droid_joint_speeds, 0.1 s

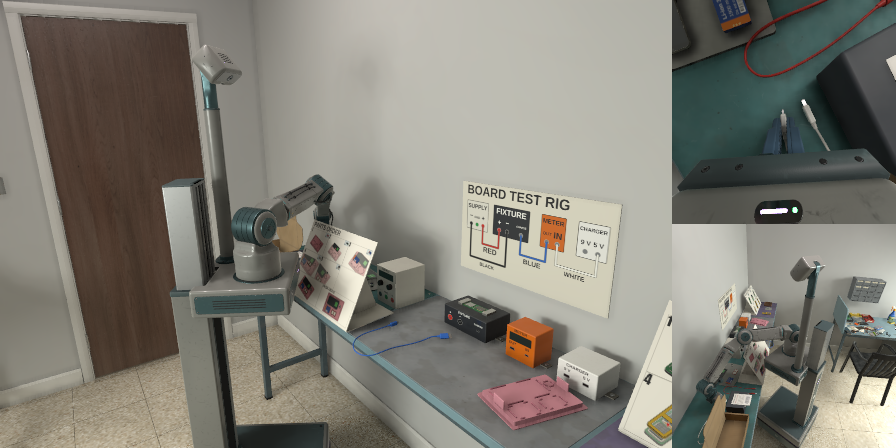R joints -57 78 38 58 -47 75 -2, 251 568 15, 4 -31 -95, -99 -15 1, 7. Torso joints 600. Base. Camera 344 -1344 701, -2 97 -26, 100 1 -4

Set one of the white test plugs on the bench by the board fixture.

[0.00, 0.00, 0.00, 0.00, 0.00, 0.00, 0.00, 1.00, 0.000, 0.000, 0.000, 0.00]
